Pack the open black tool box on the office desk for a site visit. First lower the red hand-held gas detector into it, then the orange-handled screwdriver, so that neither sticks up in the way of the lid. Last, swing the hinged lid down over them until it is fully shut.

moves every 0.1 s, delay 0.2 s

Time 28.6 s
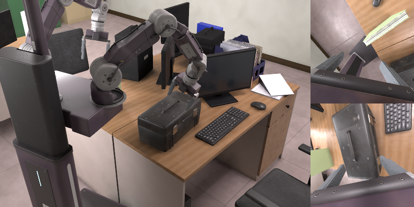C532 R528708586471590533574543448110e509598547 L420677640484596476599517501110e398585608

hold
hold
hold
R498499500
hold
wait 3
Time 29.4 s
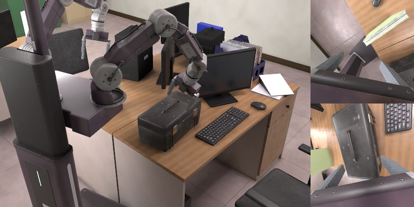C532 R528708586471590533574543448110e509598548 L420677639484596476599517501110e398585608

hold
hold
hold
hold
hold
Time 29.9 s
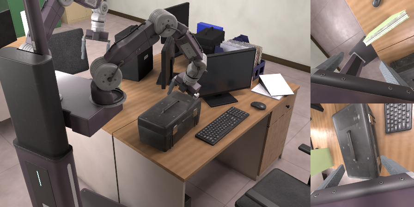C532 R528708586471590533574543448110e509598548 L420677639484596476599517501110e398585608

hold
hold
hold
hold
hold
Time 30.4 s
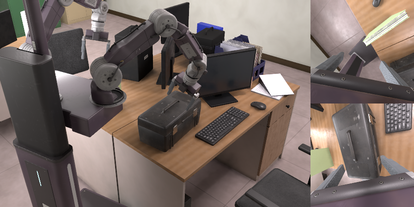C532 R528708586471590533574543448110e509598548 L420677639484596476599517501110e398585608

done
